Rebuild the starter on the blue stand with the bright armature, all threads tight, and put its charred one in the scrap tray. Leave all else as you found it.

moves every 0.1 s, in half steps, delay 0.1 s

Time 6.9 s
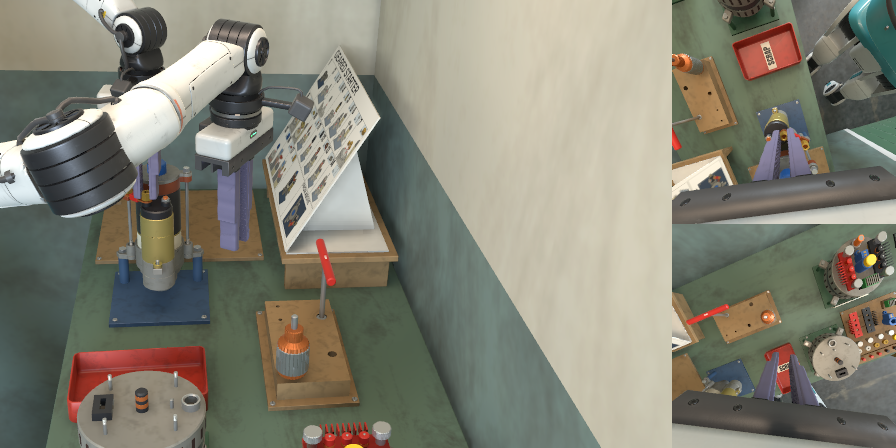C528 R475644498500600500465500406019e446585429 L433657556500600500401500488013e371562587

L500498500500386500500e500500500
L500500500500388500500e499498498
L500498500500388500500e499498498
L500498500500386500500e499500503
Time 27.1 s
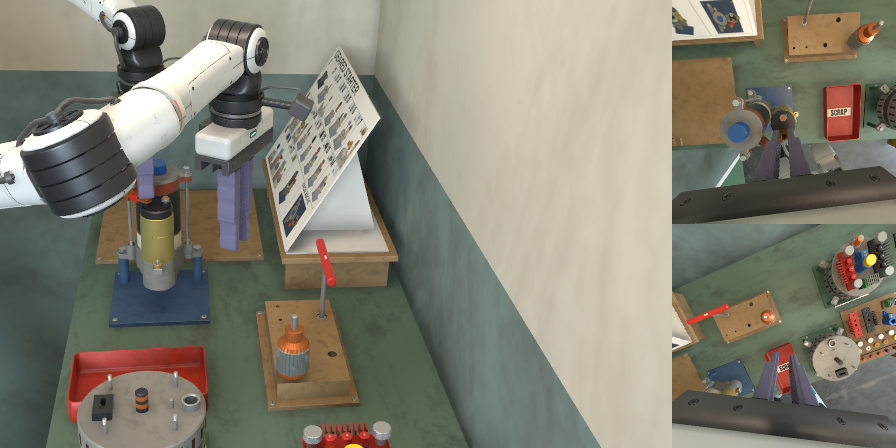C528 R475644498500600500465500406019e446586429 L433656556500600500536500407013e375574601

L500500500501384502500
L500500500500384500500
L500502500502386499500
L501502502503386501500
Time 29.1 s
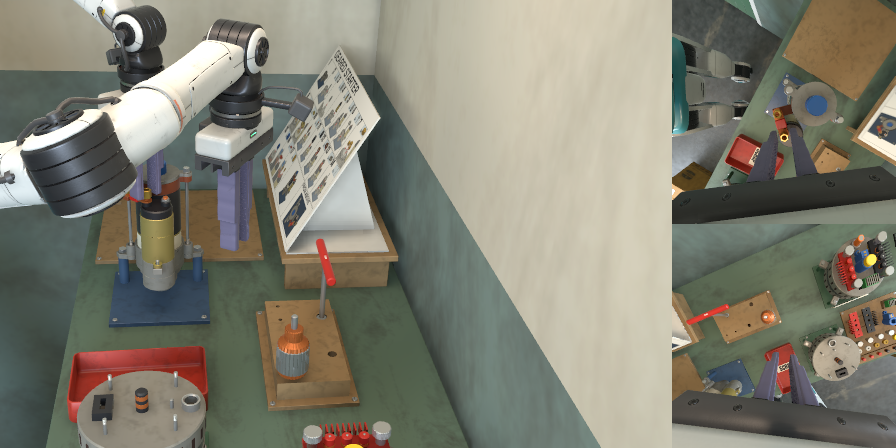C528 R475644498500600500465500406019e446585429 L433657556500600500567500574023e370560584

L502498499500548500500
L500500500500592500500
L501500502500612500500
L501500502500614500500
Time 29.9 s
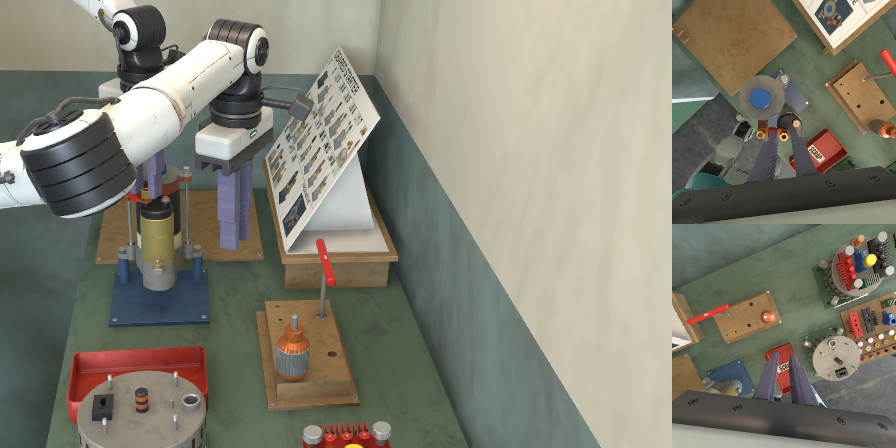C528 R475644498500600500465500406019e446585429 L433656555500600500588500452023e373568595

L500500500500616500500
L500500500500614500500
L500500500500614500500e508524516
L500502500500614500500
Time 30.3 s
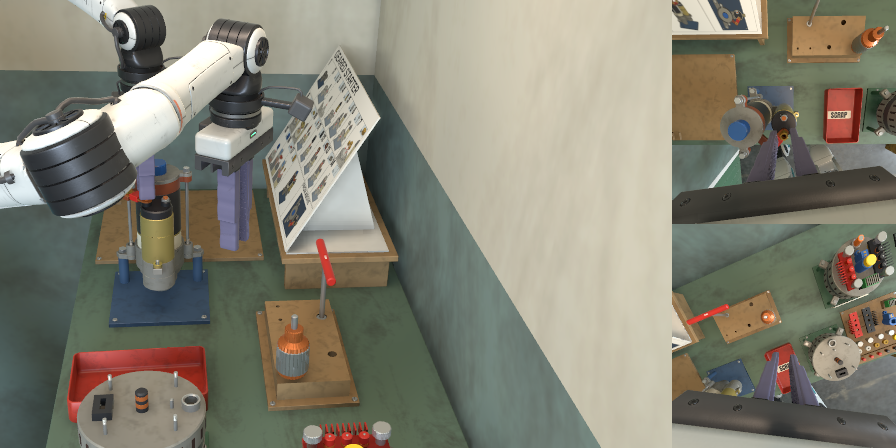C528 R475644498500600500465500406019e446585429 L433656556500600500520500402023e375575601

L500502500500616500500
L500500500498616501500
L500500500498614501500
L500500500500614500500e505518507
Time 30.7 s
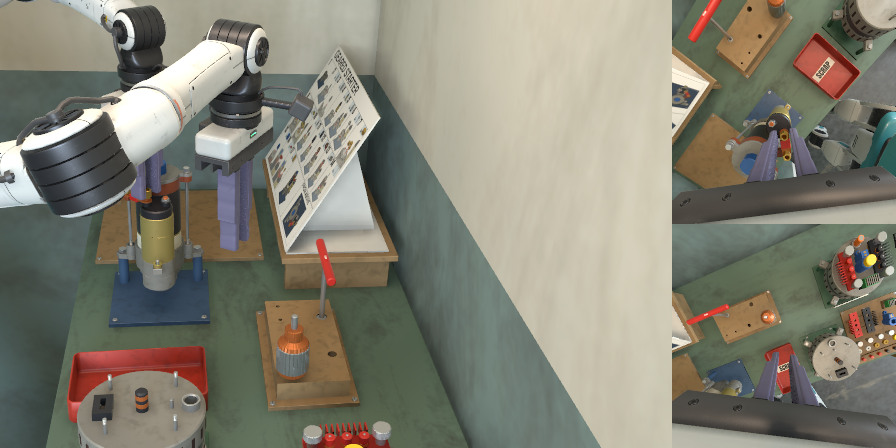C528 R475644498500600500465500406019e446585429 L433656556500600500437500422023e377581605

L500500500500616500500
L499500498500616500500
L500500500500614500500
L500500500500614500500
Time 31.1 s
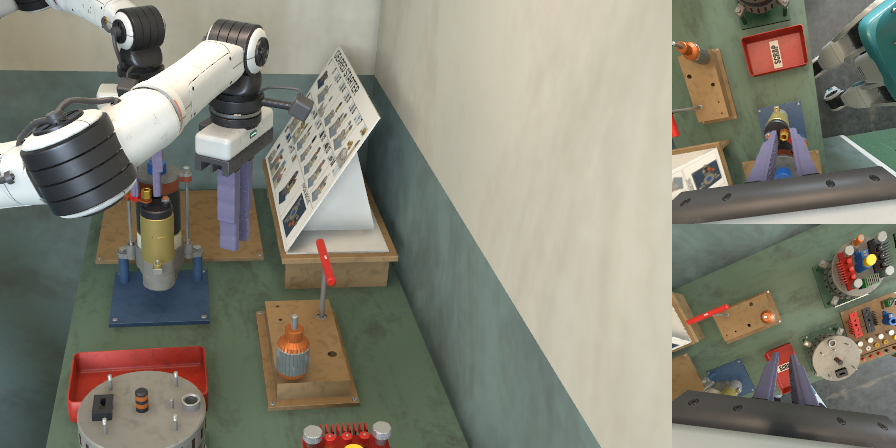C528 R475644498500600500465500406019e446585429 L433656556500600500400500498023e378586607

L500500500500616500500
L500502500501616502500
L500500500501614502500e504514500
L500500500500606500477
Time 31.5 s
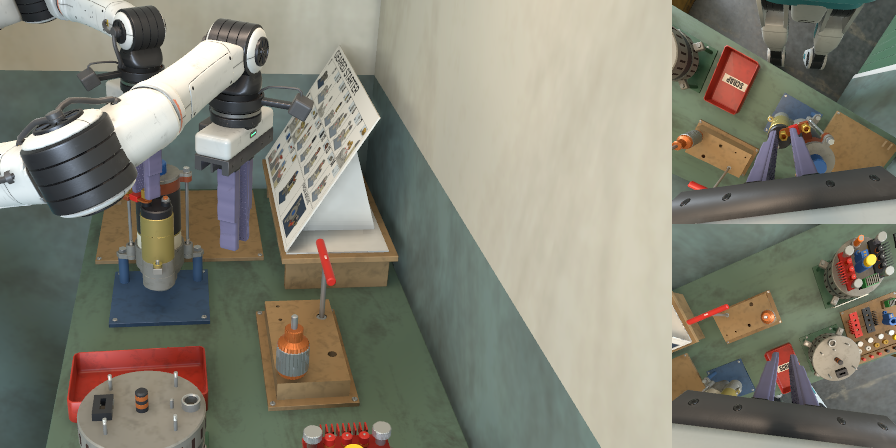C528 R475644498500600500465500406019e446585429 L433656556500600500434500575023e380592608

L500500500500568500500
hold
hold
hold
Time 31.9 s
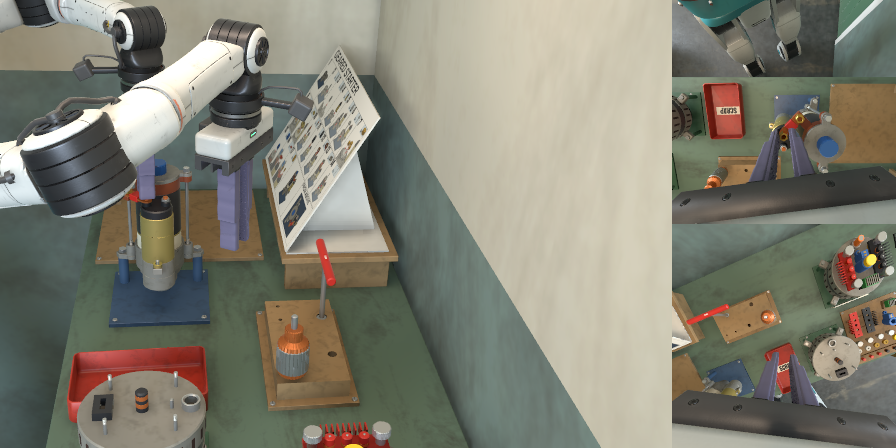C528 R475644498500600500465500406019e446585429 L433656556500600500469500595013e380593608

L500500500500500500500
L500500500500492500500
L500500500500454500500
L500500500500412500500
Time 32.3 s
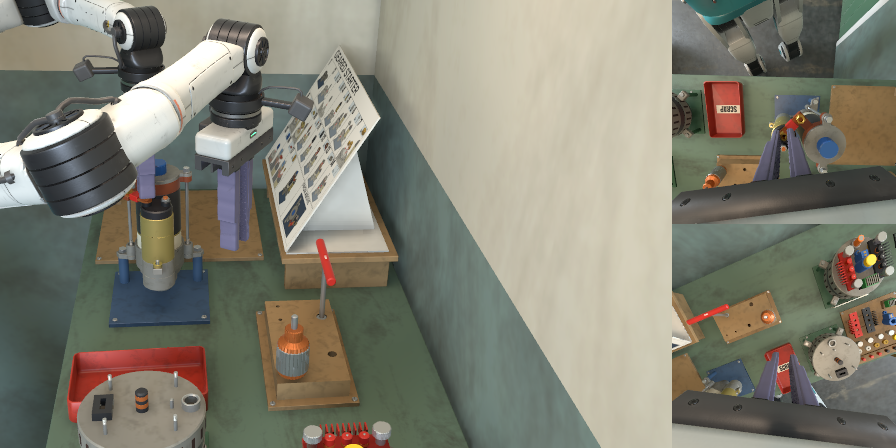C528 R475644498500600500465500406019e446585429 L433656556500600500463500593013e380593608

L500500500500394500500
L500500500500390500500e494476496
L500500500502390499500
L500500500502390499500
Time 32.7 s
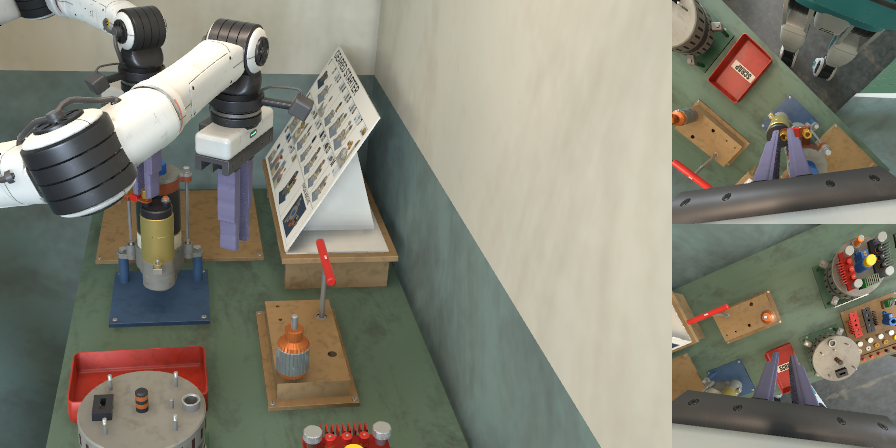C528 R475644498500600500465500406019e446585429 L433656556500600500408500538013e379590608

L500500500500390500500
L500500500500390500500
L500500500502390499500e494474490
L500500500502390499500
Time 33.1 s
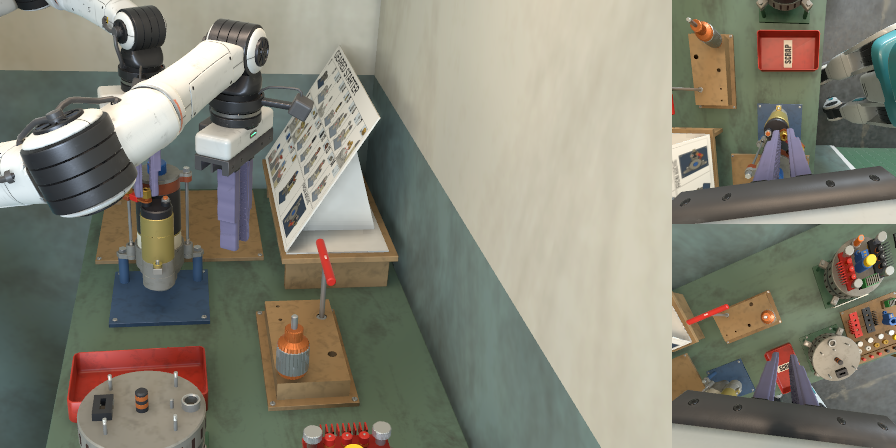C528 R475644498500600500465500406019e446585429 L433656556500600500409500458013e378586606

L500500500500390500500
L500500500500390500500
L500500500502390499500e494470483
L500500500502390499500
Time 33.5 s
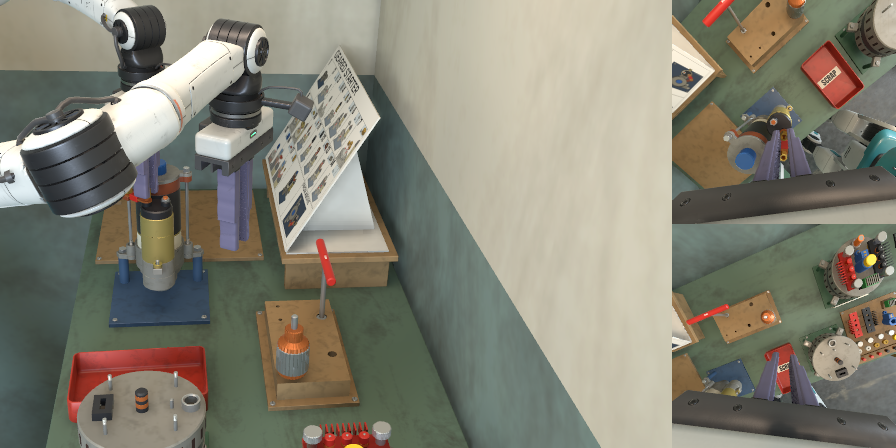C528 R475644498500600500465500406019e446585429 L433656556500600500471500404013e377580604

L500500500500390500500
L500500500500390500500
L500500500503390501500
L500500500503390501500e491468471
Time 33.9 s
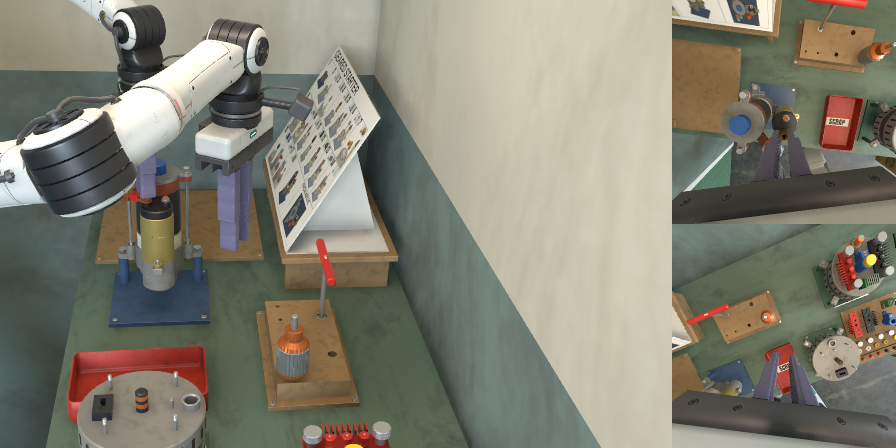C528 R475644498500600500465500406019e446585429 L433656556500600500551500414013e375574601

L500500500500390500500
L500500500500390500500
L500500500502390499500
L500500500503390501500
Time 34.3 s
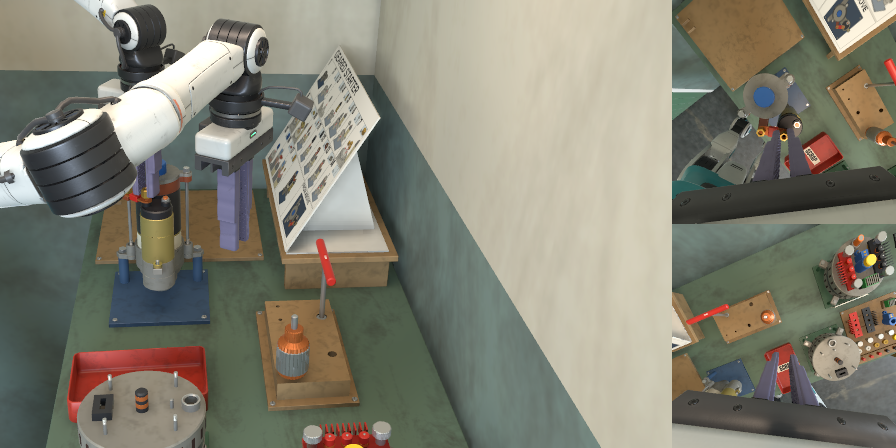C528 R475644498500600500465500406019e446585429 L433656556500600500598500480013e373568595

L500500500501390502500
L500500500500398500500
L500496500502436499500
L500492500
